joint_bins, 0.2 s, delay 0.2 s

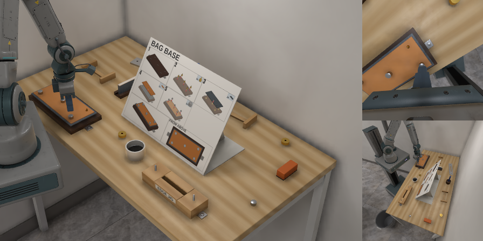R joints -66 32 -22 138 42 16 19, 288 241 82, 0 0 -100, -21 -98 0, 0. Torso joints 598. Base. Camera 1 -1284 1202, 33 72 -62, 91 -42 0

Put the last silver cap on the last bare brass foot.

146 121 123 131 120 130 113 0 128 128 128 128
